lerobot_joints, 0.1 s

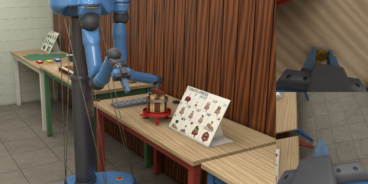R joints 38 8 128 1 -94 0, 460 -514 1143, 53 -41 -75, -61 -79 0, 0. L joints 51 -6 82 13 -96 -149, 257 355 777, -5 -40 -91, -99 13 0, 33. Torso joints 795. Base. Camera 1344 -2433 1673, -38 89 -25, 92 39 0
{"right_j1.pos": 38.4, "right_j2.pos": 8.2, "right_j3.pos": 128.0, "right_j4.pos": 0.5, "right_j5.pos": -94.5, "right_j6.pos": -0.2, "right_grip.pos": 0, "left_j1.pos": 50.6, "left_j2.pos": -6.0, "left_j3.pos": 81.6, "left_j4.pos": 12.5, "left_j5.pos": -96.3, "left_j6.pos": -149.0, "left_grip.pos": 35, "t1.pos": 795.1, "forward.pos": 0.0, "left.pos": 0.0, "turn_left.pos": 0.0}

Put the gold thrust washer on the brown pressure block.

{"right_j1.pos": 38.5, "right_j2.pos": 8.2, "right_j3.pos": 128.0, "right_j4.pos": 0.6, "right_j5.pos": -94.4, "right_j6.pos": -0.2, "right_grip.pos": 0, "left_j1.pos": 50.5, "left_j2.pos": -6.7, "left_j3.pos": 84.5, "left_j4.pos": 12.6, "left_j5.pos": -98.4, "left_j6.pos": -148.5, "left_grip.pos": 24, "t1.pos": 795.1, "forward.pos": 0.1, "left.pos": -0.1, "turn_left.pos": 0.0}
